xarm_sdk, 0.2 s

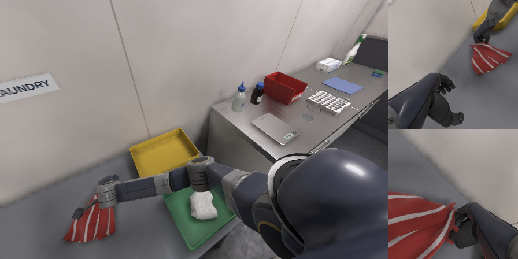R 546 108 15, 8 1 -100, 98 19 8, 8, tips 15 39 122, 21 62 124, 4 63 124, -12 61 122, -28 63 110. L 400 414 138, 0 -1 -100, -94 34 0, 60, tips 15 -9 124, 21 -84 125, 4 -85 126, -13 -84 122, -28 -87 109. Base. Head -32 44. Camera 102 -42 705, 60 -38 -70, -53 -85 0
right.set_servo_cartesian([546.4, 107.9, 14.8, 175.5, 0.4, 100.8])
right.set_gripper_position(74)
right.move_thumb(14.8, 39.3, 121.6)
right.move_index(21.3, 62.4, 124.2)
right.move_middle(4.2, 63.1, 124.1)
right.move_ring(-12.5, 61.1, 121.6)
right.move_little(-27.9, 63.2, 109.6)
left.set_servo_cartesian([400.2, 413.8, 137.7, 180.0, -0.3, -110.0])
left.set_gripper_position(534)
left.move_thumb(14.8, -9.4, 124.3)
left.move_index(21.0, -84.4, 125.0)
left.move_middle(4.0, -84.9, 125.7)
left.move_ring(-12.7, -84.5, 121.6)
left.move_little(-28.0, -87.2, 109.3)
base.move(0.0, 0.0, 0.0)
head.move(-32.2, 44.4)

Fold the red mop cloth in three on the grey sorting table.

right.set_servo_cartesian([547.6, 107.6, 14.1, 175.3, 0.1, 100.8])
right.set_gripper_position(0)
right.move_thumb(16.0, 44.8, 119.5)
right.move_index(20.3, 56.4, 123.2)
right.move_middle(4.2, 60.0, 124.1)
right.move_ring(-12.5, 59.1, 121.6)
right.move_little(-27.9, 61.2, 109.6)
left.set_servo_cartesian([400.4, 413.8, 137.6, 180.0, -0.3, -110.0])
left.set_gripper_position(536)
left.move_thumb(15.0, -9.7, 124.2)
left.move_index(21.0, -84.6, 125.0)
left.move_middle(3.9, -84.8, 125.2)
left.move_ring(-12.7, -84.7, 121.6)
left.move_little(-28.0, -87.2, 109.4)
